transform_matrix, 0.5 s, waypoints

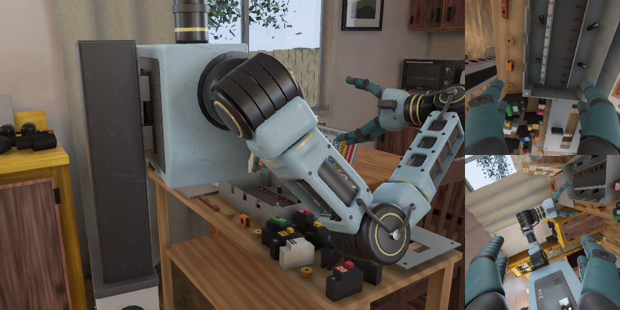R 414 2 348, -34 93 -13, -30 -24 -92, 112, tips 19 -66 131, 19 66 131, -19 66 131, -19 -66 131. L 360 252 162, 0 0 -100, 96 27 0, 112, tips 19 66 131, 19 -66 131, -19 -66 131, -19 66 131. Base. Camera -160 -743 497, 35 90 -26, 93 -36 -2
right matrix: 0.891 -0.299 -0.341 0.414 0.276 -0.238 0.931 0.002 -0.360 -0.924 -0.130 0.348; gripper: 0.112; thumb: 0.019 -0.066 0.131; index: 0.019 0.066 0.131; middle: -0.019 0.066 0.131; ring: -0.019 -0.066 0.131
left matrix: -0.269 0.963 0.001 0.360 0.963 0.269 -0.001 0.252 -0.001 0.000 -1.000 0.162; gripper: 0.112; thumb: 0.019 0.066 0.131; index: 0.019 -0.066 0.131; middle: -0.019 -0.066 0.131; ring: -0.019 0.066 0.131
base: 0.000 0.000 0.000

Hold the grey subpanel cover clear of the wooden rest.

right matrix: 0.914 0.144 -0.381 0.402 0.362 -0.714 0.600 0.045 -0.186 -0.686 -0.704 0.260
left matrix: -0.269 0.963 0.001 0.360 0.963 0.269 -0.002 0.252 -0.002 0.000 -1.000 0.162
